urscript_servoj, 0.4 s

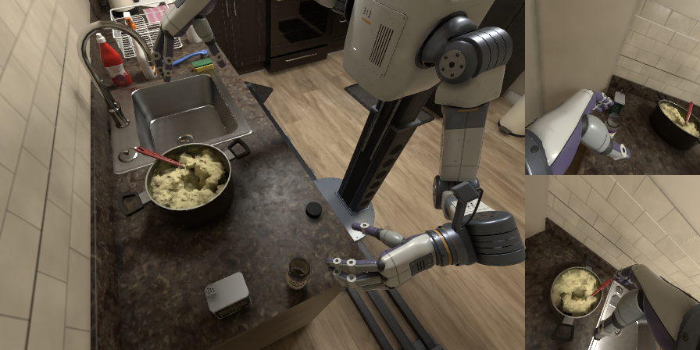R joints 110 11 -84 75 -107 89 -116, 624 26 383, 0 0 -100, 100 0 0, 96, tips 15 -12 123, 21 106 124, 4 106 125, -13 107 122, -28 104 102. L joints -4 27 45 116 73 -75 28, 468 422 187, 44 -72 -54, -88 -46 -11, 88, tips 15 5 125, 21 -98 126, 4 -99 125, -12 -99 122, -28 -99 105. Torso joints 791. Camera 680 530 648, -23 -57 -79, -92 39 -2
servoj([1.9201, 0.1858, -1.4609, 1.3165, -1.8659, 1.5482, -2.0232]) # right
rq_move(0) # right
set_thumb([0.015, -0.012, 0.123]) # right
set_index([0.021, 0.106, 0.124]) # right
set_middle([0.004, 0.106, 0.125]) # right
set_ring([-0.013, 0.107, 0.122]) # right
set_little([-0.028, 0.104, 0.102]) # right
servoj([-0.0669, 0.4658, 0.7832, 2.0271, 1.2747, -1.3070, 0.4924]) # left
rq_move(22) # left
set_thumb([0.015, 0.005, 0.125]) # left
set_index([0.021, -0.098, 0.126]) # left
set_middle([0.004, -0.099, 0.125]) # left
set_ring([-0.012, -0.099, 0.122]) # left
set_little([-0.028, -0.099, 0.105]) # left
set_torso([0.791])

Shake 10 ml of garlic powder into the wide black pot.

servoj([1.9203, 0.1862, -1.4609, 1.3180, -1.8660, 1.5485, -2.0224]) # right
servoj([-0.0116, 0.2423, 0.8185, 1.7034, 1.4200, -1.1063, 0.2804]) # left
set_thumb([0.015, 0.004, 0.124]) # left
set_index([0.021, -0.099, 0.125]) # left
set_ring([-0.013, -0.100, 0.122]) # left
set_little([-0.028, -0.099, 0.106]) # left
